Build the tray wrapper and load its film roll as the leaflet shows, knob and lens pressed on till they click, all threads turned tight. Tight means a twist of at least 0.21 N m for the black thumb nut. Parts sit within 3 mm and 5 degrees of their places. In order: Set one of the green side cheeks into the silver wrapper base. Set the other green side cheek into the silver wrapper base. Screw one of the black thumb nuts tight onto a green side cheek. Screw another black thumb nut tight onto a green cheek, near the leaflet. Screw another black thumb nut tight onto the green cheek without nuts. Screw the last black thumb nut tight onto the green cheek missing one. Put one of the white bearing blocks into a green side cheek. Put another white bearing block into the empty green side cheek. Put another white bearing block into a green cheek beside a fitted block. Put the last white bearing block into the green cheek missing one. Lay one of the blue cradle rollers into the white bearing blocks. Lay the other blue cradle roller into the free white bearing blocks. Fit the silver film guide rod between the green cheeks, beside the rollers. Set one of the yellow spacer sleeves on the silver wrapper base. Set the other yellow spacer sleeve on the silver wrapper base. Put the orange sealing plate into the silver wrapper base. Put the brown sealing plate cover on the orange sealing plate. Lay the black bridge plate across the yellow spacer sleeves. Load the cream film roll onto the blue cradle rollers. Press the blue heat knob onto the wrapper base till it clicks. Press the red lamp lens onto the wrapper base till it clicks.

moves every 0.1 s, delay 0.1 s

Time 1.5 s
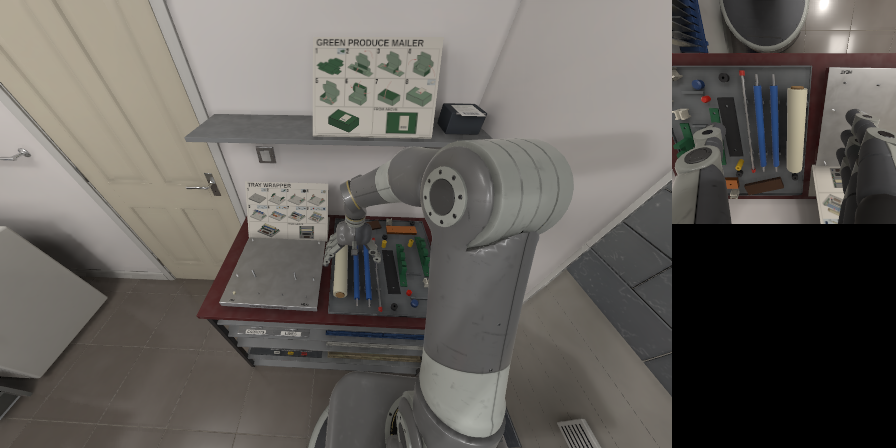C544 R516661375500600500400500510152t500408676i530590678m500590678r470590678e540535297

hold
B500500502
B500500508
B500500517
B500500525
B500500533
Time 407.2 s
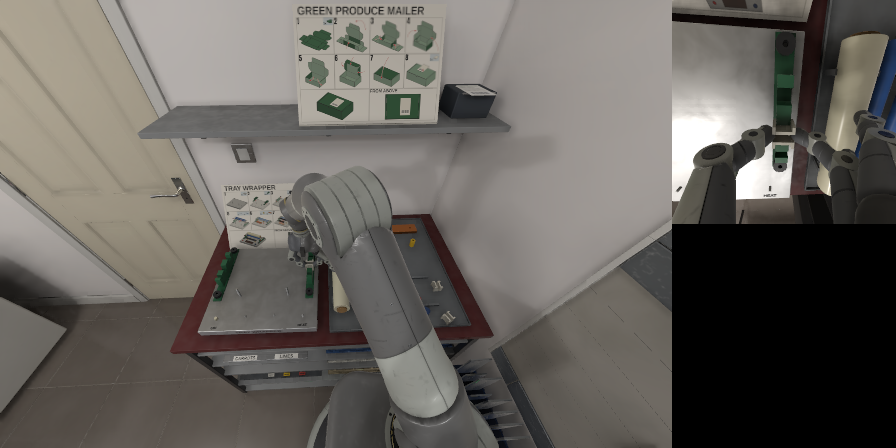C544 R476679381506600501600494503022t500475676i530599675m500520678r470594676e505551308

R500505501
R500503501
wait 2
Rt500507498m500489496
Rt500499500m500499500
Rt500498500m500501500
Rt500497500m500502500
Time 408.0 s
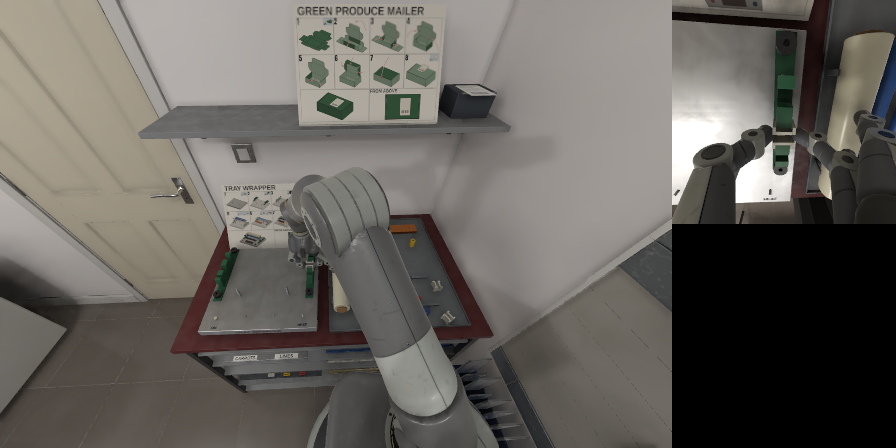C544 R475681381506600501600494503024t500474676i530599675m500522678r470594676e504552309

Rt500496500m500503500
Rt500494500i500507496m500507500r500509496
Ri500514491m500507500r500519490
Rt500498500i500515491m500505500
Ri500514490m500502500r500516489
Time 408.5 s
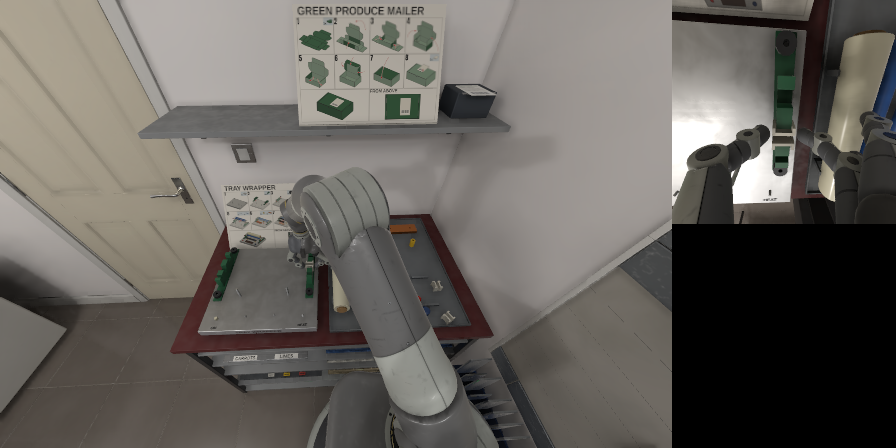C544 R476681381506600501600494503037t500468676i530608670m500529678r470607670e504552309

Ri500512490r500513490
R500494500i500509492r500511492
R500486500i500506495
R506479499499498500500t500499500i500504497m500501500r500503498
R517475498498494500500
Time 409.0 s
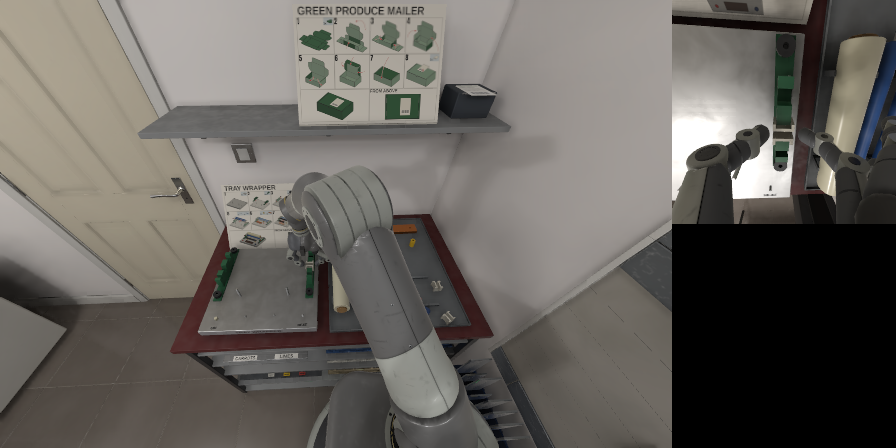C544 R476677381506600501600494504038t500468676i530624658m500530678r470624658e505551308

R530477498498490500500
R541484496497487500500
R547491495496485499500
R550495495496484499500r500501499
R550497495496484499500
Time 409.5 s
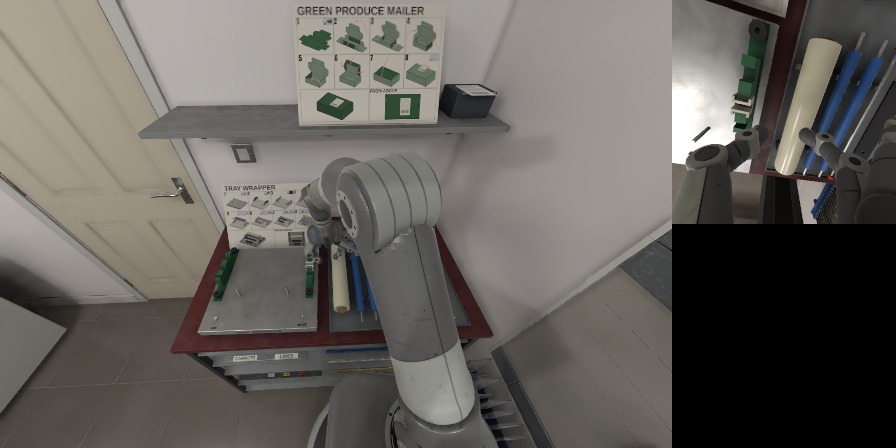C544 R496668379506600497596495527040t500467676i530625657m500531678r470624658e516543304

R549498495496484498500
R548499495496483498500
R547500496496483498500r500502498
R547500496497483497500
R545500495497483497500
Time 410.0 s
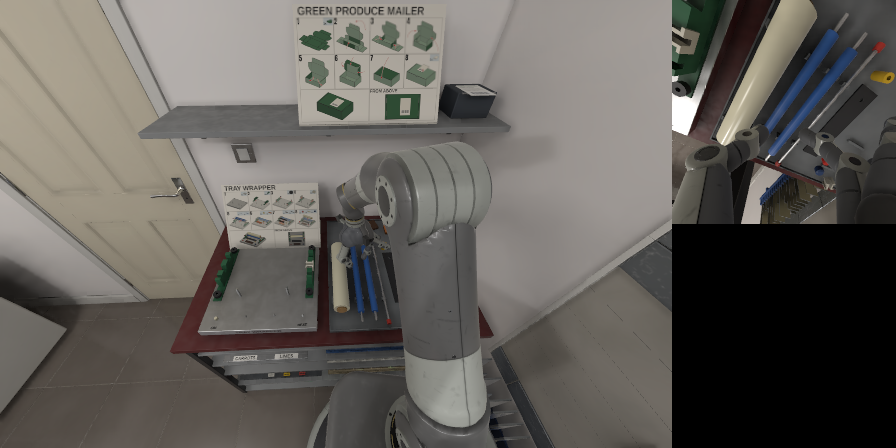C544 R523667377511599493582495557040t500467676i530625657m500531678r470623658e528539303

R545499495497483497500
R545500496497484497500
R545500495497484497500
R545500495497483496500
R545500495498483496500
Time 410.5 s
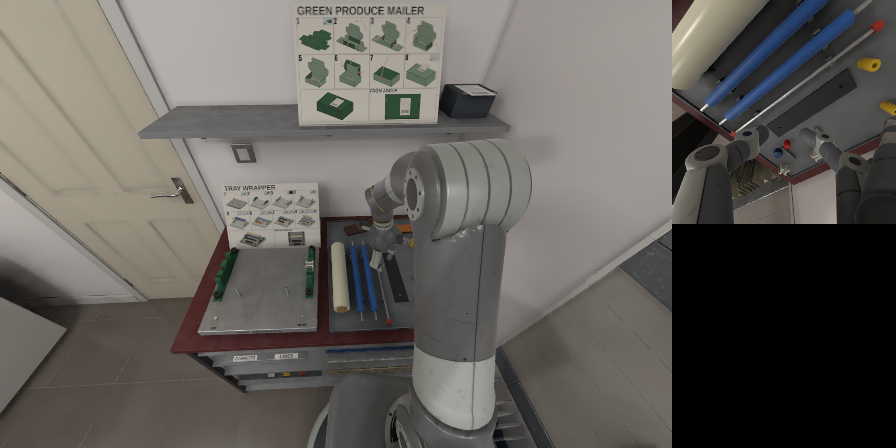C544 R549667374518598492559495581040t500467676i530625657m500531678r470623659e536538302

R545500495498483496500
R546501495498483496500
R547502495499483496500
R547505495499483496500
R548508494499484496500
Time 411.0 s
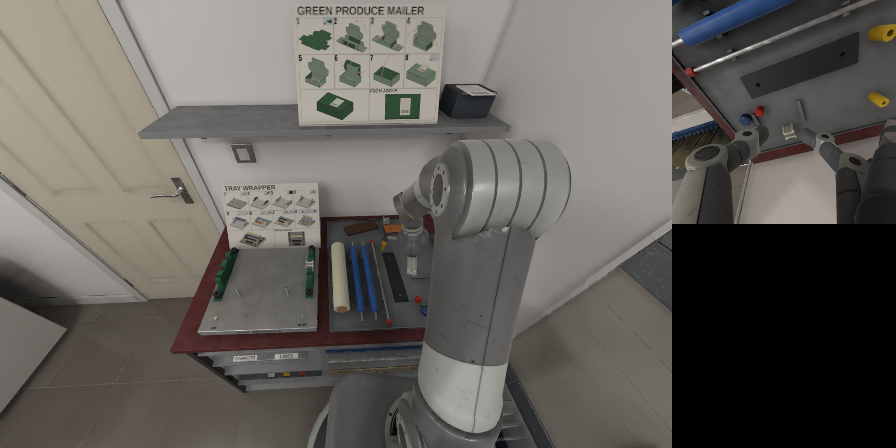C544 R575668372527596497528495596040t500467676i530625657m500531678r470623659e543536300

R547513494499484496500
R544519495500485496500
R536525496500487497500
R525529497500489497500
R514528498500491497500
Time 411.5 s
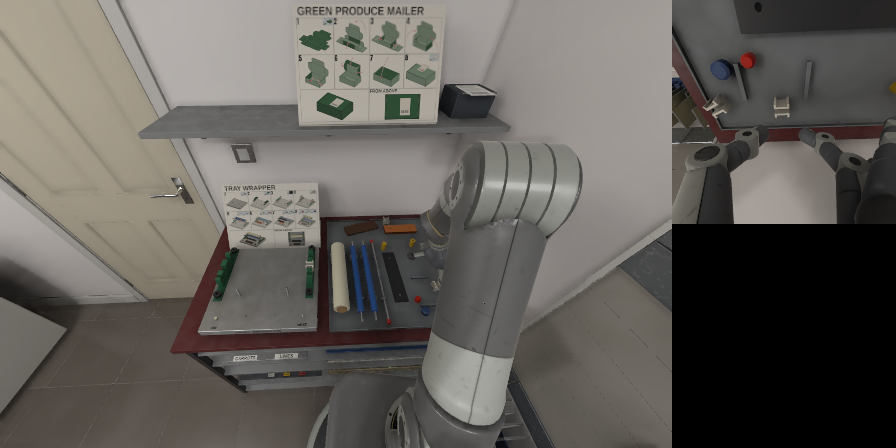C544 R598678369532595504500496600040t500467676i530625657m500531678r470623659e550539304

R505522499501494498500
R501514500501497499500
R500506500
hold
hold
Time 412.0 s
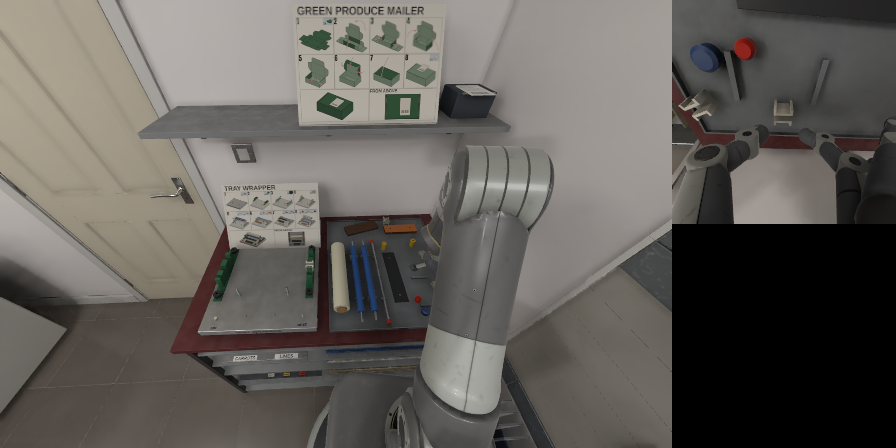C544 R601687369534594507492496600040t500467676i530625657m500531678r470623659e551543311

hold
hold
R499506500
R499512500
R499515500
R500514500
